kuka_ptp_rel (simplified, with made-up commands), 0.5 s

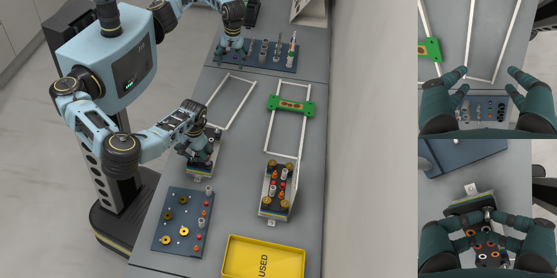R joints 93 28 -108 117 85 -74 -91, 362 -49 59, 0 0 -100, -100 0 0, 10, tips 19 -13 108, 19 13 108, -19 6 108, -19 -6 108. L joints 114 104 -105 140 -87 100 -128, 296 356 170, 0 0 -100, -96 -27 0, 67, tips 19 41 131, 19 -41 131, -19 -41 131, -19 41 131. Torso joints 723. Base. Camera 798 -768 1115, -31 58 -75, 88 47 1

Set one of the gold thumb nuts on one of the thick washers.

R: PTP_REL {A1 4.50, A2 1.07, A3 1.52, A4 1.82, A5 4.88, A6 -1.65, A7 -0.46}
R: GRIP(20.3)
R: SET_thumb({thumb_x 0.0, thumb_y -7.1, thumb_z 0.9})
R: SET_index({index_x 0.0, index_y 7.6, index_z 1.5})
R: SET_middle({middle_x 0.0, middle_y 14.6, middle_z 1.9})
R: SET_ring({ring_x 0.0, ring_y -13.6, ring_z 1.9})
L: PTP_REL {A1 -1.43, A2 -0.07, A3 1.51, A4 0.03, A5 0.32, A6 -0.20, A7 0.01}
L: GRIP(67.6)
SET_torso({t1 -0.8})
